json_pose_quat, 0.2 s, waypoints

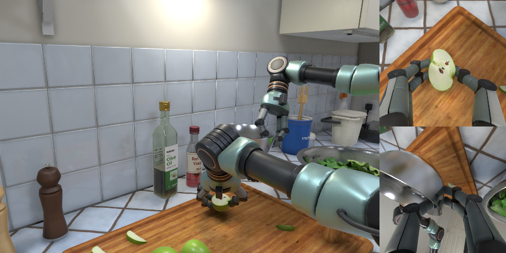R 603 -69 191, -27 54 -80, -46 -80 -38, 0, tips 0 -7 145, 12 7 146, -12 5 145. L 611 107 54, 37 -45 -81, -77 -64 1, 37, tips 0 26 144, 12 -30 146, -12 -26 145. Camera 173 573 410, 75 -61 -24, -63 -78 1
{"right": {"position": [0.603, -0.069, 0.191], "rotation": [0.249, -0.927, 0.197, 0.199], "gripper": 0.000, "thumb": [0.000, -0.007, 0.145], "index": [0.012, 0.007, 0.146], "middle": [-0.012, 0.005, 0.145]}, "left": {"position": [0.611, 0.107, 0.054], "rotation": [0.132, 0.863, -0.404, 0.274], "gripper": 0.037, "thumb": [0.000, 0.026, 0.144], "index": [0.012, -0.030, 0.146], "middle": [-0.012, -0.026, 0.145]}}

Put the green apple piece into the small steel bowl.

{"right": {"position": [0.603, -0.069, 0.192], "rotation": [0.249, -0.927, 0.196, 0.199], "thumb": [0.000, 0.023, 0.124], "index": [0.012, -0.019, 0.131], "middle": [-0.012, -0.017, 0.132]}, "left": {"position": [0.610, 0.108, 0.068], "rotation": [0.149, 0.856, -0.399, 0.293], "gripper": 0.022, "thumb": [0.000, -0.003, 0.131], "index": [0.012, -0.002, 0.137], "middle": [-0.012, -0.003, 0.138]}}
